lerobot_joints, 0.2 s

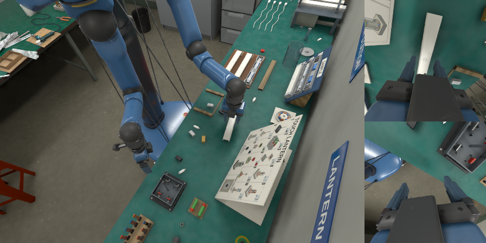R joints 48 -11 127 0 -113 -90, 268 -424 67, 3 -4 -100, 67 -74 5, 94. L joints -32 25 77 0 -102 -49, 508 -53 41, 0 1 -100, -99 -16 0, 48. Torso joints 599. Base. Camera 670 -611 908, -36 42 -83, 86 49 -12
{"right_j1.pos": 47.9, "right_j2.pos": -10.8, "right_j3.pos": 127.1, "right_j4.pos": 0.0, "right_j5.pos": -113.4, "right_j6.pos": -90.3, "right_grip.pos": 100, "left_j1.pos": -32.2, "left_j2.pos": 25.3, "left_j3.pos": 76.6, "left_j4.pos": -0.2, "left_j5.pos": -102.4, "left_j6.pos": -48.6, "left_grip.pos": 51, "t1.pos": 598.7, "forward.pos": 0.0, "left.pos": 0.0, "turn_left.pos": 0.0}

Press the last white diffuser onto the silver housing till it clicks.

{"right_j1.pos": 48.0, "right_j2.pos": -10.8, "right_j3.pos": 127.0, "right_j4.pos": 0.0, "right_j5.pos": -113.4, "right_j6.pos": -90.3, "right_grip.pos": 100, "left_j1.pos": -32.2, "left_j2.pos": 25.3, "left_j3.pos": 75.7, "left_j4.pos": -0.1, "left_j5.pos": -101.1, "left_j6.pos": -48.6, "left_grip.pos": 51, "t1.pos": 598.7, "forward.pos": 0.0, "left.pos": 0.1, "turn_left.pos": 0.0}
